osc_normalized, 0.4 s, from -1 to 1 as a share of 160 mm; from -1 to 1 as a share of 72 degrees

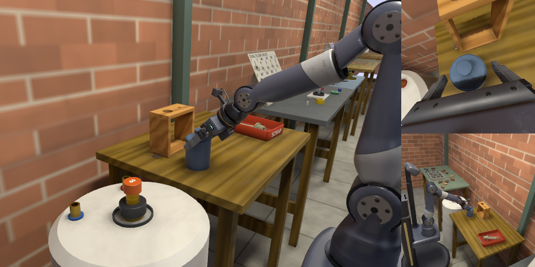R 548 -6 65, 69 -1 -73, -1 -100 0, 108. Base. Camera 76 725 402, 51 -79 -34, -83 -55 5

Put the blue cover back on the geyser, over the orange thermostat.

[0.085, -0.001, -0.130, 0.000, 0.000, 0.000, -0.96, 0.000, 0.000, 0.000]
